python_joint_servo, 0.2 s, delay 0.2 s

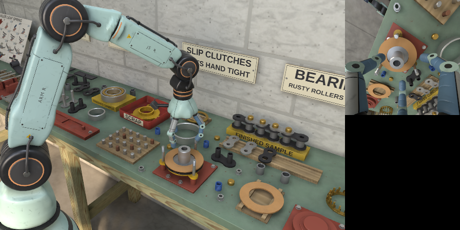R joints 29 9 105 7 56 -34, 381 -209 139, 1 0 -100, 100 3 1, 84, tips 0 -50 147, 43 25 146, -43 25 147. Torso joints 160. Base. Camera -337 -685 707, 71 51 -49, 59 -81 0
arm.servo_j([0.510, 0.153, 1.828, 0.120, 0.983, -0.594])
arm.gripper.move(0.084)
arm.move_thumb(0.000, -0.050, 0.147)
arm.move_index(0.043, 0.025, 0.146)
arm.move_middle(-0.043, 0.025, 0.147)
torso.move(0.160)
base.move(0.000, 0.000, 0.000)

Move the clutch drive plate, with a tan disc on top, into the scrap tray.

arm.servo_j([0.546, 0.174, 1.849, 0.120, 0.945, -0.608])
arm.move_index(0.044, 0.026, 0.147)
arm.move_middle(-0.044, 0.025, 0.147)
